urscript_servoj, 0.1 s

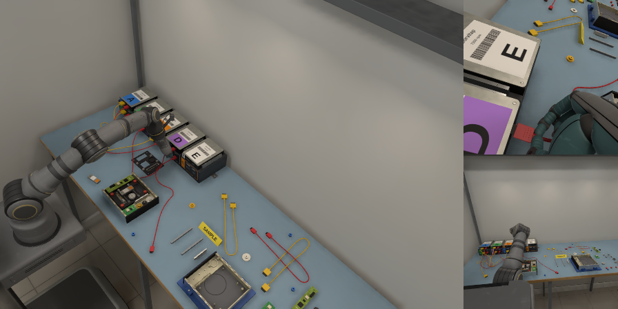R joints 18 54 40 68 126 -69 -33, 621 4 78, 40 29 -87, -29 -86 -42, 0, tips 14 31 90, 17 40 92, 6 38 53. Torso joints 564. Base. Camera -29 -872 1203, 54 44 -72, 71 -70 10
servoj([0.3141, 0.9456, 0.7011, 1.1929, 2.1972, -1.2002, -0.5803])
rq_move(255)
set_thumb([0.014, 0.031, 0.090])
set_index([0.017, 0.040, 0.092])
set_middle([0.006, 0.038, 0.053])
set_torso([0.564])
set_base([0.000, 0.000, 0.0000])

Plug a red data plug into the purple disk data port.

servoj([0.3182, 0.9543, 0.7062, 1.1804, 2.1926, -1.1878, -0.6101])
set_thumb([0.016, 0.043, 0.084])
set_index([0.020, 0.027, 0.082])
